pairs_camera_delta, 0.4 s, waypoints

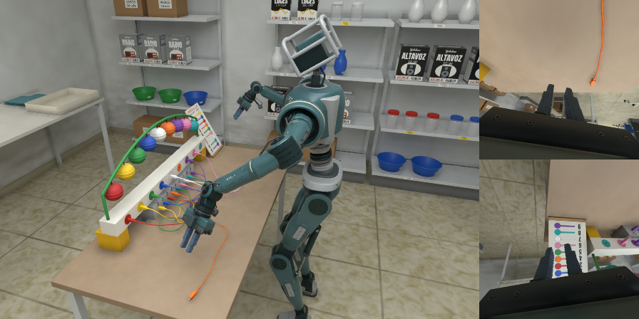R -23 -252 1980, -56 75 34, 7 46 -89, 22. L -180 297 1149, -42 91 2, 70 34 -63, 22. Base. Camera 890, -1 -89 -46

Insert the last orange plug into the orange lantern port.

R: position x=+0 y=+0 z=+0 rotation rx=+0.1 ry=+0.0 rz=+0.0 | L: position x=+32 y=+86 z=-89 rotation rx=+0.1 ry=-12.8 rz=-6.7 | base forward=+0 left=+0 turn_left=+0.0
